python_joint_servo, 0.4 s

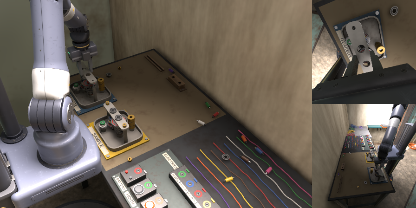R joints -56 34 96 0 50 146, 293 345 137, 0 0 -100, 100 0 0, 33. Torso joints 585. Base. Camera -48 -752 939, 40 63 -67, 85 -53 1
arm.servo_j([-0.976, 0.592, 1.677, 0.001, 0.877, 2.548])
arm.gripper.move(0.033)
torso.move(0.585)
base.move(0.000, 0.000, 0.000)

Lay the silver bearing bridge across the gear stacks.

arm.servo_j([-0.974, 0.604, 1.681, 0.001, 0.861, 2.547])
arm.gripper.move(0.000)
